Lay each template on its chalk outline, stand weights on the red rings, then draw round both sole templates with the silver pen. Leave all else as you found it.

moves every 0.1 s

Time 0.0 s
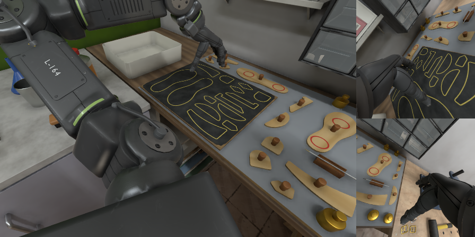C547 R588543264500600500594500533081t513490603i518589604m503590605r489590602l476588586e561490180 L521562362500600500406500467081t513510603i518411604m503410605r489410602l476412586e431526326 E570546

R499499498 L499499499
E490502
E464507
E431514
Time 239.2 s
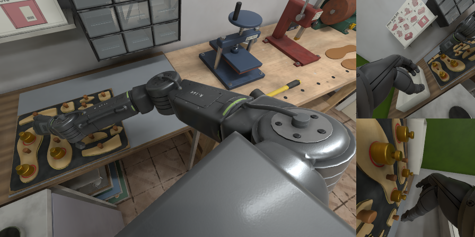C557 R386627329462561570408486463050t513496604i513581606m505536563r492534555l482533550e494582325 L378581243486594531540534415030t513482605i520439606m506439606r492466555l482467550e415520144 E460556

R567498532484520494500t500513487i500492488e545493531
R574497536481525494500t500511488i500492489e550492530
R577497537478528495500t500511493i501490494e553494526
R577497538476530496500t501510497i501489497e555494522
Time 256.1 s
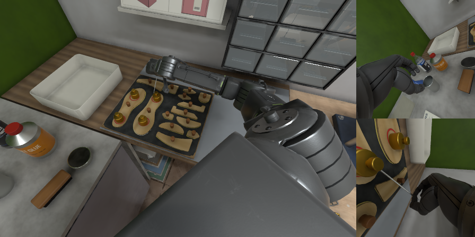C557 R475628398519572567404498529000t514533591i516544592m506537559r492534553l482533548e556594329 L378581243486594531540534415030t513482605i520439606m506439606r492466555l482467550e413520143 E460556

R501495499
R501490499
R501482499
R501475499
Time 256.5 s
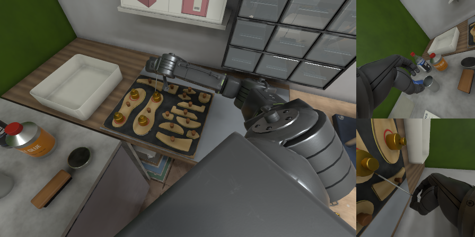C557 R475625398519572567404498529000t514533591i516544592m506537559r492534553l482533548e556593329 L377581243486594531540534415030t513482605i520439606m506439606r492466555l482467550e413520143 E460556

R500463495
R501456488499500500500
R501459468496500502500e512485505
R503470448493501503500e517489500
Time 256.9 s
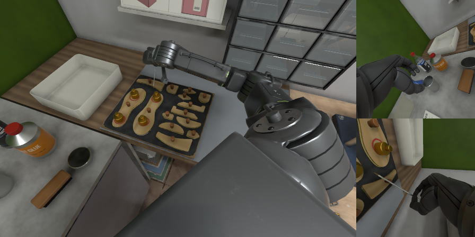C557 R475611392518573566404497529000t514533591i516544592m506537559r492534553l482533548e558589331 L378581243486594531540534415030t513482605i520439606m506439606r492466555l482467550e414520143 E460556

R504486432490501505500
R504498425488501506500
R504506423487500506500
R504511424487500506500
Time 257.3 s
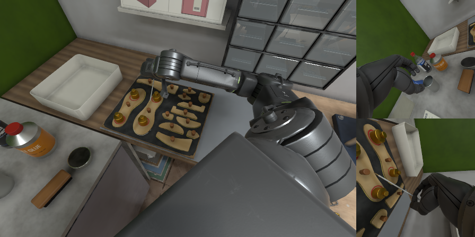C557 R475611367513582556405495530000t514533591i516544592m506537559r492534553l482533548e564588329 L377581243486594531540534415030t513482605i520439606m506439606r492466555l482467550e413520144 E460556

R504522430488500505500
R503533439490501504500
R502540457493501503500
R501539475
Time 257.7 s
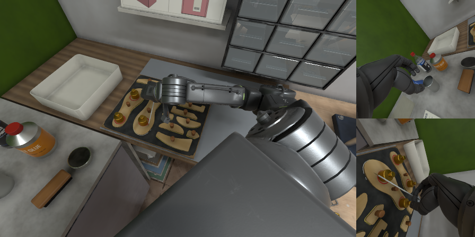C557 R476621349509588547405493531000t514533591i516544592m506537559r492534553l482533548e568593324 L377581243486594531540534415030t513482605i520439606m506439606r492466555l482467550e413520144 E460556

R501528490
hold
hold
hold
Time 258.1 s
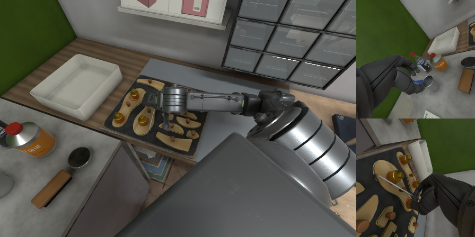C557 R476627347509588547405493532000t514533591i516544592m506537559r492534553l482533548e569596321 L377581243486594531540534415030t513482605i520439606m506439606r492466555l482467550e413520144 E460556

hold
R503504501
R504509504501500500500
R504511505503500500500
R502509504507501499500
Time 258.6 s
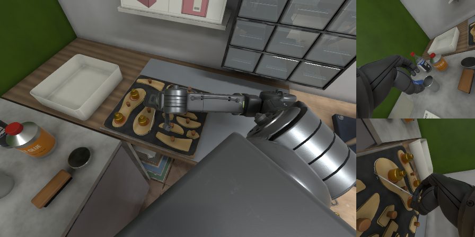C557 R477629348509588547405493531000t514533591i516544592m506537559r492534553l482533548e570596320 L377581243486594531540534415030t513482605i520439606m506439606r492466555l482467550e413520144 E460556

R501505502510501499500
R500502502512503499500
R505500507512504502500
R511499514511505505500
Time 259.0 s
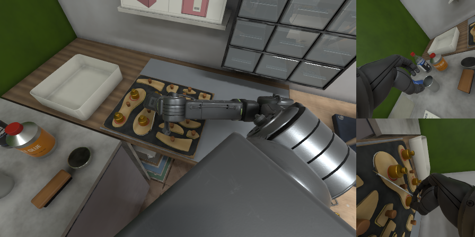C557 R477630350511581557406490533000t514533591i516544592m506537559r492534553l482533548e569599318 L377581243486594531540534415030t513482605i520439606m506439606r492466555l482467550e413520144 E460556

R515498523507504506500
R513499529503500504500
R500500531498492496500
R488500531496486491500
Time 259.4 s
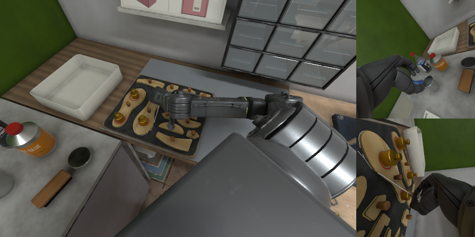C557 R480630359508578562407484533000t514533591i516544592m506537559r492534553l482533548e573595319 L377581243486594531540534415030t513482605i520439606m506439606r492466555l482467550e413520144 E460556

R489499528497491494500
R499499526500500502500
R510499525503509507500e504499499
R515499526504512508500
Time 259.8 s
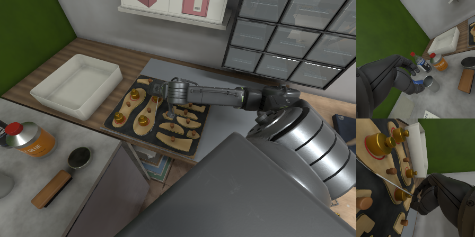C557 R479630368508579561405487529000t514533591i516544592m506537559r492534553l482533548e572593322 L378582243486594531540534415030t513482605i520439606m506439606r492466555l482467550e414520143 E460556

R514499529502508504500
R510499531500503499500
R510499532
R513498531
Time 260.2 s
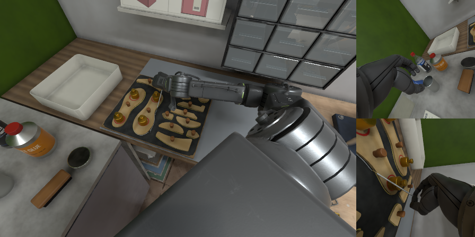C557 R482630378510579561407485535000t514533591i516544592m506537559r492534553l482533548e571591324 L377581243486594531540534415030t513482605i520439606m506439606r492466555l482467550e413520144 E460556

R518498529500501501500
R520497529501501502500
R517497531502500503500
R510497532502497503500
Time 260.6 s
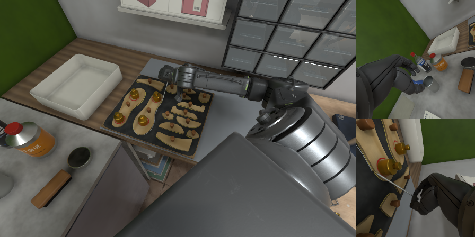C557 R488629389510578561408484535000t514533591i516544592m506537559r492534553l482533548e573587325 L377581243486594531540534415030t513482605i520439606m506439606r492466555l482467550e413520144 E460556

R495497530499490498500
R482498525497482492500
R471498519496476487500
R468498513497474484500
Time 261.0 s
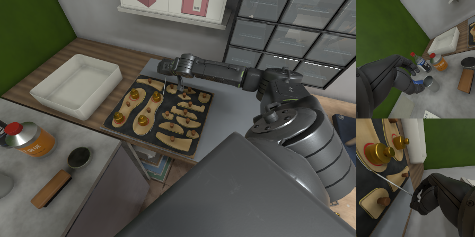C557 R484629398505580560402491520000t514533591i516544592m506537559r492534553l482533548e567583330 L377581243486594531540534415030t513482605i520439606m506439606r492466555l482467550e413520143 E460556

R466498507499473484500
R467499501501473483500
R467501496503474483500
R468502492505474483500
